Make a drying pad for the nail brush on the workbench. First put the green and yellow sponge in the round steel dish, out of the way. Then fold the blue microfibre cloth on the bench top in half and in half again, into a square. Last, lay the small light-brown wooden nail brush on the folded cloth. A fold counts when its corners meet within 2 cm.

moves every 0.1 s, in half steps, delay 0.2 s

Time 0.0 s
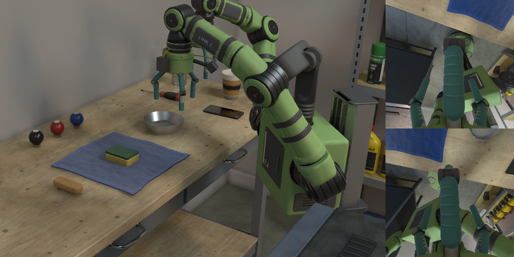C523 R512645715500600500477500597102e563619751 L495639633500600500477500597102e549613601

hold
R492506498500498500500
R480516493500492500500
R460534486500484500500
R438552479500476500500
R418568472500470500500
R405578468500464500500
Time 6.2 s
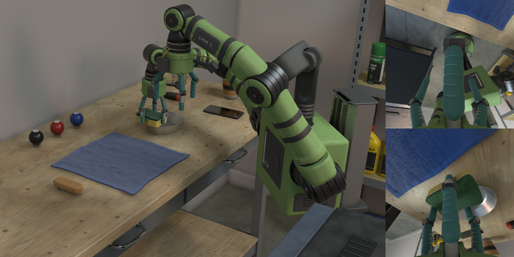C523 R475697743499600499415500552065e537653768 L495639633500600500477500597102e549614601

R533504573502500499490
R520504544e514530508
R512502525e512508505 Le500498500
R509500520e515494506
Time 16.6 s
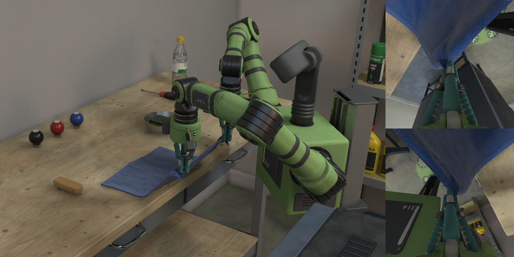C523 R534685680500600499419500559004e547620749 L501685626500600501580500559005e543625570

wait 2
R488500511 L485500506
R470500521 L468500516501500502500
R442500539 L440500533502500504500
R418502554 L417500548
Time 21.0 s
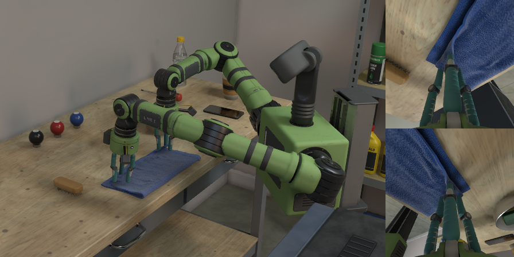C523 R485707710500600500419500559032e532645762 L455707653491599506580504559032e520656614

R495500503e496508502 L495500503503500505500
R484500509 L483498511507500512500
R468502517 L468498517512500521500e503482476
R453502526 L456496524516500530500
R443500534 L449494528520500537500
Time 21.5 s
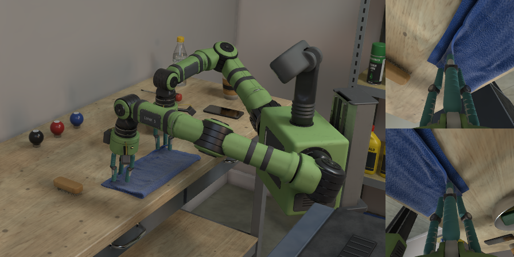C523 R484707711500600500419500559032e532645762 L454707654488599507580505559032e520655613

R438492537 L448490531524500539500
R443476534 L452472529522500536500
R457456526 L459452525516500525500
R472446515 L469438519
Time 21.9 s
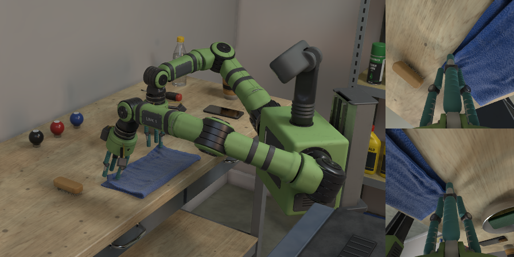C523 R475707716501600500419501559032e530645760 L446706658470594517578514560032e520652608

R484448509 L478440514
R491462505 L489454509
R495478503
hold
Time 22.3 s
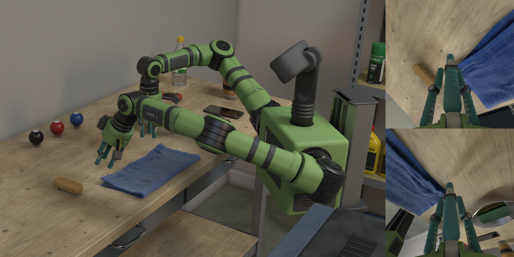C523 R471700719500600500419500559032e529643758 L441698661462590522577517561032e520651608

hold
hold
hold
R494500481496496505530 L506500494498496496516
R485500460490490510500 L515500485498492492500
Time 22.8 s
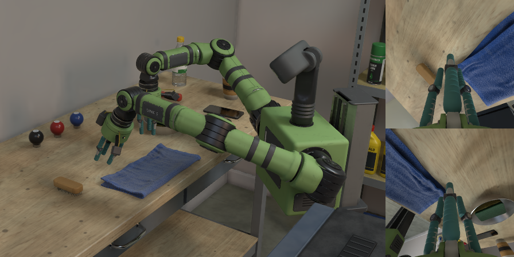C523 R470698719500600500419500559032e529642757 L441696661462590522577517561032e521651610

R473498426485482518500 L526502472495488487500
R464498401480476525500 L534502463495484482500
R459496381475470530500 L542504456493482479500
R456496371472468532500 L546504452492478477500e507474476
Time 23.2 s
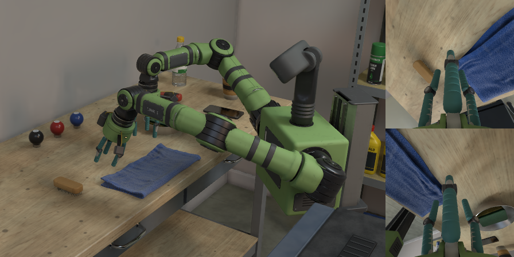C523 R468698712495600495416498554062e528641757 L443696659465592519575515564048e521650609

R454496368470468533500 L548504451491478475500e509474479
R454496368470468533500 L548504451491478475500
R454494368470468533500 L549504452491478475500
R454494368470468533500 L548504451491478475500
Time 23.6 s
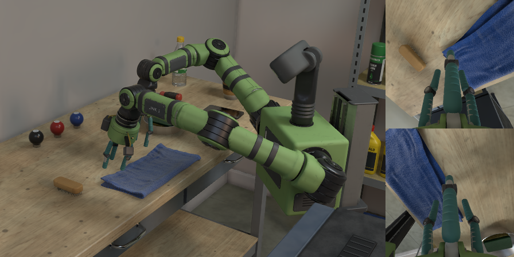C523 R461697693481596479409491541062e524640753 L450696652475596512569509572048e522646605

R453494366470468533500 L548504451491478475500
R456494367470468533500 L548504451491478475500
R455494369470468533500 L547504453492478477500
R458494375472468532500 L545504457492480477500
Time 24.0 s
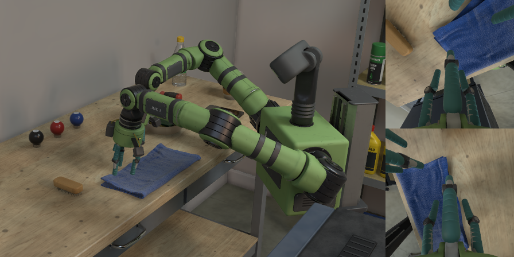C523 R454696673471587461406480527062e518641748 L458697644486599506561504579048e523644602

R464494394476474527500 L537502464494484481500
R472496417481480520500 L528502473496488484500
R482496451487488514500
R491498475 L510500492
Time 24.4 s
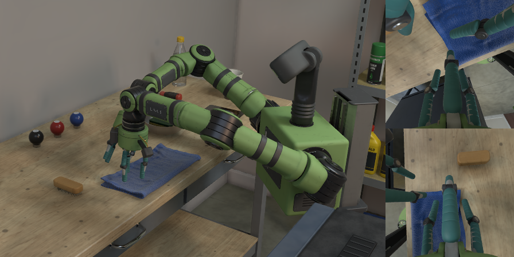C523 R448696654466576445406469515062e511643741 L464697638497600501553501585048e523643598

hold
hold
hold
hold
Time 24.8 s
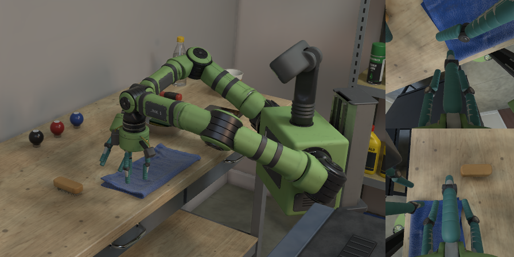C523 R446695649464572440407465513062e509644739 L466697636500600500551500586048e523642596

R504518500 L501516502
R510534501 L503534505e499504498
R514554501 L505554509
R516562500 L506562511
R514558501 L505558509
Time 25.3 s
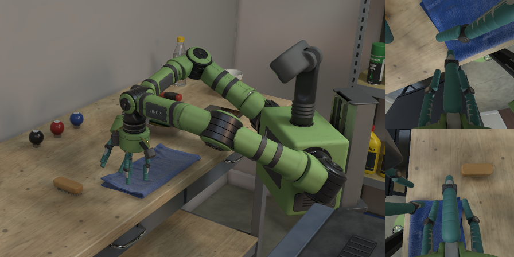C523 R447697649464572440407465513062e509645739 L466699637500600500551500586048e523643596

R509550500 L503550505
R504540500 L504540503
R504534500 L503532501
R502522499 L500522500
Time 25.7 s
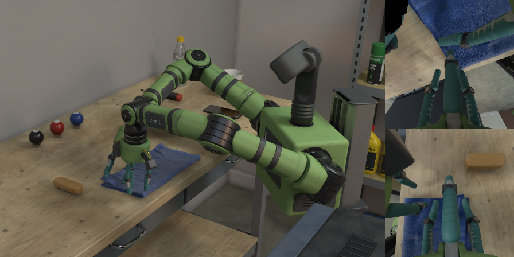C523 R449706649464572440407465513062e508646739 L467708638500600500551500586048e522645596

hold
R500512500
hold
R498512501501500497500
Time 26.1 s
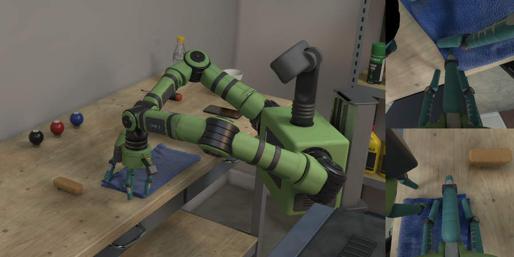C523 R449709649464571440408464513062e507647739 L467712638500600500551500586048e521647595

hold
hold
hold
hold
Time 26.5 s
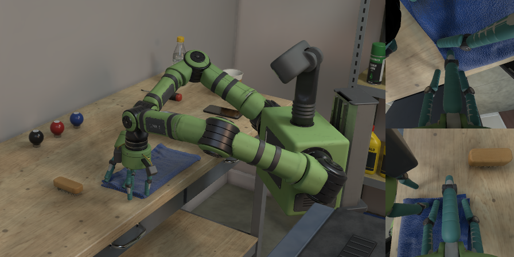C523 R449709649464571440407464513062e507647739 L467712638500600500551500586048e521647595

R498520501501500497490 L500506500499500498460
R498528501501500497490 L500506500499500498460
R498530501501500497490 L499506498497500499460
R496530502504500498490 L496508497497500499476
R495530503504500498490
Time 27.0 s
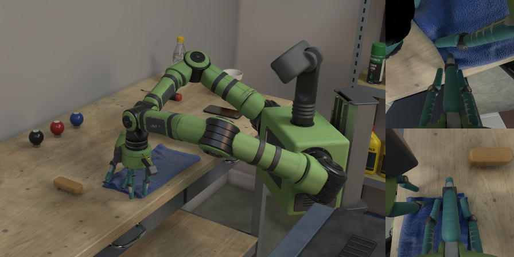C523 R450709649464571439407465513053e507648739 L467712639500600501551500586024e521647595

R490528503504502498490 L497510495499500498500
R489526504504502498490
R488524507504502500490
R488524507504502500490
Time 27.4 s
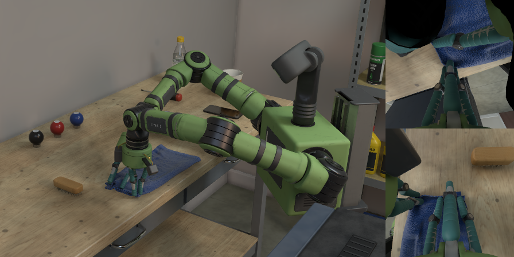C523 R451710649465571438407465513035e507648739 L467711639499600500551500586008e521647595

R489522506504502500490
R489520506504502500490
R489518506504502500491
R489518506504502500492
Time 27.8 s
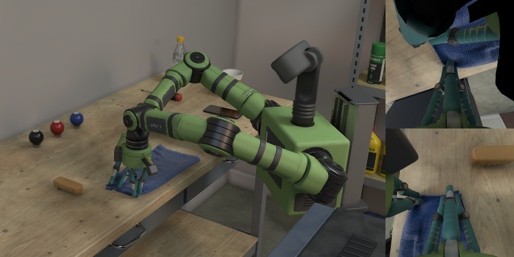C523 R451710649465570439407465513018e507648739 L467711639498600501551500586007e521647595

R488516507504502500494
R488516507504502500494
R486516508504502500495
R486516508504502500495
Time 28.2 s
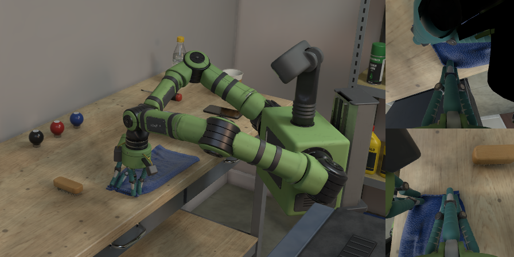C523 R451711648465571439407465513010e507648738 L467711639498600501551500586007e521647595

Le491522489
Le487536480
Le482550476
Le483554477
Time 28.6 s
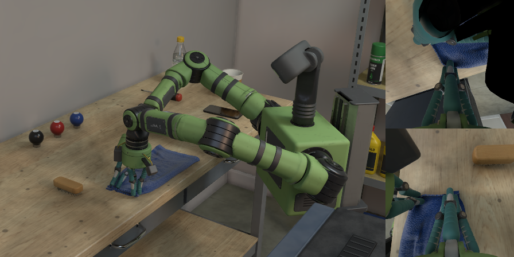C523 R451711648465571439407465513009e507648738 L467711639498600501551500586007e521647595

Le483558482
Le485558485
R490504510 L504502495498500496500
R494488510 L508490498500500500500e496522484
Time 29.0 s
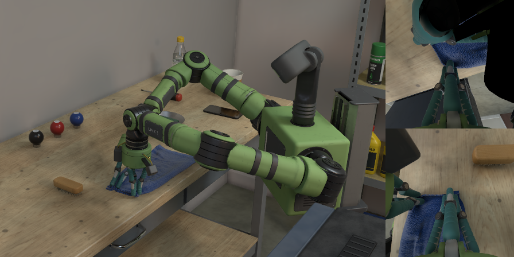C523 R451711648465571439407465513009e507648738 L467711639498600501551500586007e519654591

R500468516 L515472503502500504500
R507446521 L521454509504500507500
R520428537 L532438526506500511500
R531422556 L544428547508500514500
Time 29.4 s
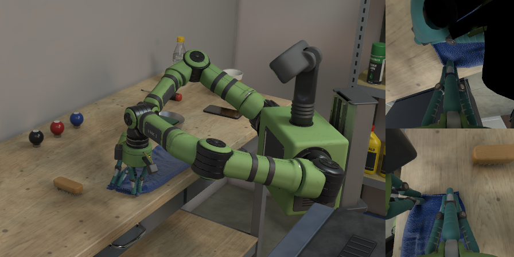C523 R451709649466572440407466513009e508647739 L467709640496600502551500586006e518659589

R540424576 L555426566510500518500
R545428589 L562428583511500519500
R550432598 L565428590513500520500e515450515
R552436602501500502500 L569428597513500520500e517448523
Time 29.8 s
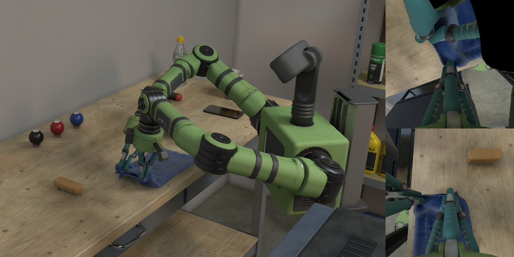C523 R457698657465572440407466513009e514645746 L473699647487599507551500586006e519654587

R554448603 L573440599513500520500e516450530
R555464604 L573458604512500518500
R552494599 L573488604510500515500
R547524593 L568516599
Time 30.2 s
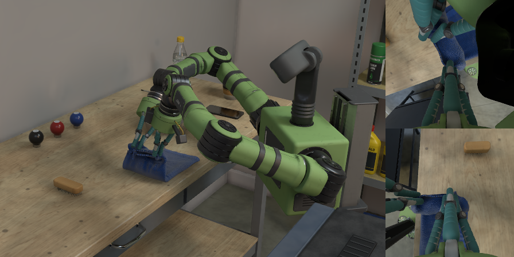C523 R466688671465572439407466513009e526649760 L482689662475596514551500586006e522647589

R542548584 L566544594
R537566575 L562562587
R532570567 L557568578
R527568558 L551566568499502498500
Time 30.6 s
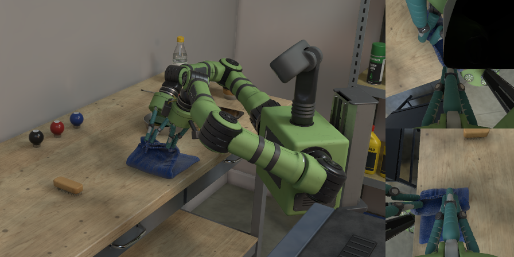C523 R474691685466572439407466513009e537662770 L491691677470594518550500586006e522644598

R520558548 L543556554
R514548538 L537548541e502510540
R507534528 L526534527
L519520514
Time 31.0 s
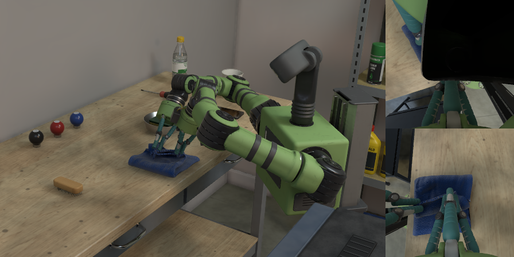C523 R479701693466572439407466513009e546679775 L497701687469594517550501586006e521647607

L516508507
hold
hold
hold
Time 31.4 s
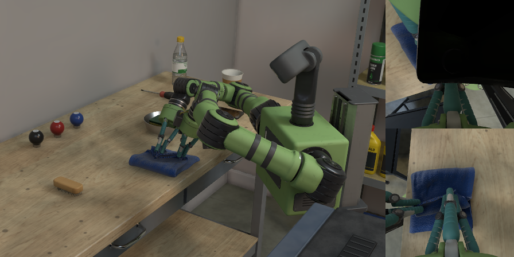C523 R481704695466572439407467512009e549685775 L499704690469594517550501586006e522648610

R491500505
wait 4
R491500505502502504523 L510500501501500497526
hold
hold
L502498499499500498500
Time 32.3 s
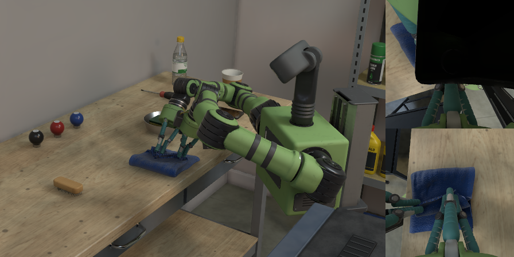C523 R481704696466572440407466512016e549685775 L499704690469594517550500586006e522648610

hold
hold
R503500505 L502500504
R510500518e517518502 L510502518505500497500
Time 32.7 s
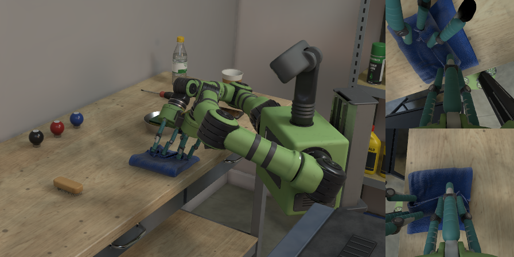C523 R480704696465572440407465513032e549685775 L500704690470594518551500586032e522648610

R520500537e530538500 L519502535512500493500
R534498557e547560499 L534502557521500488500
R540490569 L541492571525500486500
R539466567 L539468567521500488500
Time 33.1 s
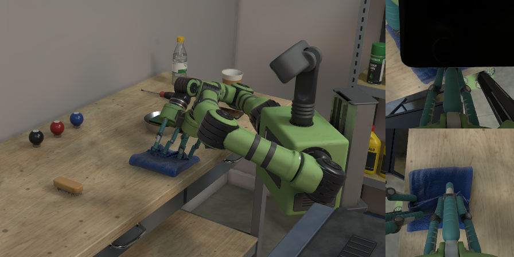C523 R481704698465572440407465513032e551687775 L501704692472594519551497586032e522649611

R533446555 L533448555516500491500
R522438536 L521440534
R513446520 L512448518
R507464508 L505466509
